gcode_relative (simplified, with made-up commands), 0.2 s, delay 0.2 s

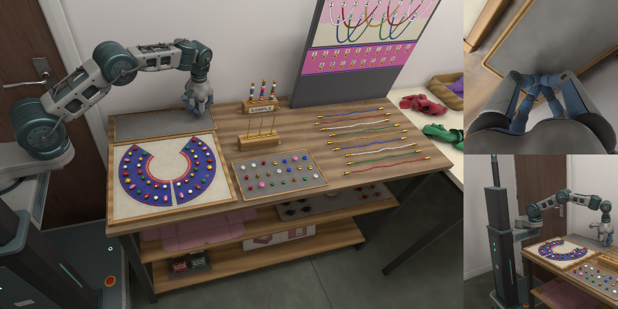R 296 -645 29, 8 0 -100, 100 4 8, 7, tips 0 -13 157, 12 0 157, 0 13 157, -13 0 157. Base. Camera -612 -480 787, 63 -23 -74, -26 -96 7

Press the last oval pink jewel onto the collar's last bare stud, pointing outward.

G91 G1 X0.1 Y-0.7 Z0.7 A0.0 B0.0 C0.0 S7.9
